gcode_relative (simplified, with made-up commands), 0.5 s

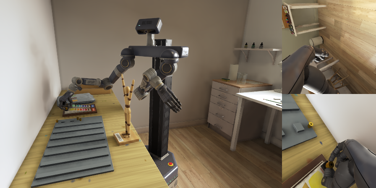R 558 -396 50, -1 -1 -100, 100 -3 -1, 8, tips 17 31 106, 18 64 108, 7 44 68, -10 42 59, -22 41 52. L 199 341 186, -70 29 -65, -58 -76 29, 96, tips 15 12 123, 21 -106 124, 4 -106 125, -13 -107 122, -28 -104 102. Base. Camera 1057 882 533, -70 -66 -27, -69 72 1

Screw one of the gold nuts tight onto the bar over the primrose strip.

T1 G91 G1 X0.2 Y0.3 Z0.6 A0.2 B-0.2 C7.2 S0.0
T1 M100 (thumb) 2.3 19.0 -9.0
T1 M100 (index) 3.1 -16.2 -8.7
T1 M100 (middle) 0.0 -0.3 1.3
T1 M100 (ring) 0.2 -1.5 2.1
T1 M100 (little) 0.6 -1.9 4.1
T2 G91 G1 X0.4 Y-0.3 Z0.0
